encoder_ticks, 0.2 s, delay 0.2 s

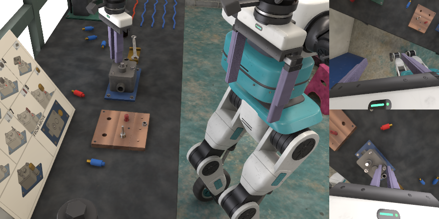R joints 89 54 -83 105 -89 96 -140, 450 -261 89, 0 0 -100, 19 -98 0, 19. L joints -24 125 53 103 127 -103 41, 370 310 305, 0 0 -100, 0 -100 0, 128. Torso joints 342. Base. Camera 802 740 727, -37 -68 -63, -90 44 6
3063,2665,1099,3248,1037,3138,457,19,1773,3469,2650,3224,3494,880,2510,128,342,0,0,2048

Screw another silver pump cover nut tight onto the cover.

3057,2666,1100,3249,1032,3135,371,0,1773,3469,2650,3224,3494,880,2509,128,342,0,0,2048
